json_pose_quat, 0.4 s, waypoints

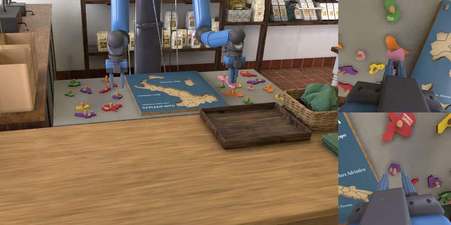R 406 -319 49, 0 0 -100, -18 -98 0, 37. L 502 240 56, 1 1 -100, -8 -100 -1, 11. Base. Camera 2019 -691 719, -84 33 -44, 35 94 4
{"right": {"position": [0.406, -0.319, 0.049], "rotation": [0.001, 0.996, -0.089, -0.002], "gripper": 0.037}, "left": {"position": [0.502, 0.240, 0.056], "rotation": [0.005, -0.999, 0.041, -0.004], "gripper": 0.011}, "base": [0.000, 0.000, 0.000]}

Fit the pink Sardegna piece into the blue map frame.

{"right": {"position": [0.406, -0.318, 0.049]}, "left": {"position": [0.401, 0.136, 0.054], "rotation": [0.002, -0.999, 0.042, -0.001], "gripper": 0.000}}
